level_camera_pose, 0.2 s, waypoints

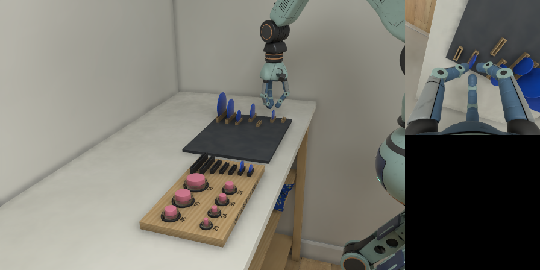R 231 432 1325, 0 100 -1, -93 1 37, 16, tips 0 -16 147, 14 8 147, -14 8 147. Base. Camera 504, -2 38 93, 100 4 0
R558608581500600499407501537016t500500500i500500500m500500500 B500500500

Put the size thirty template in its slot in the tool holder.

R558608581500600500407500537016
